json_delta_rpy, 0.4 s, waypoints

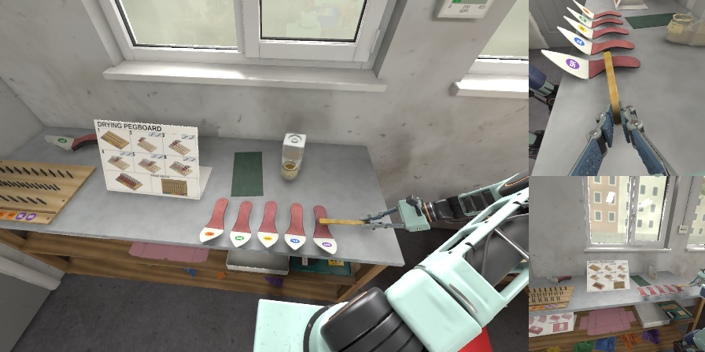R 432 -195 38, 7 78 -63, 98 7 20, 13. Base. Head 6 49. Camera -2 143 758, 66 7 -75, 10 -99 0

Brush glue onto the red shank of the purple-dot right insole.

{"arm": {"position": {"x": -0.3, "y": 20.2, "z": -0.2}, "rotation": {"roll": 0.0, "pitch": 0.0, "yaw": -0.1}, "grip": 0.06}, "base": {"forward": 0.0, "left": 0.2, "turn_left": 0.0}, "head": {"pan": -0.2, "tilt": -0.1}}
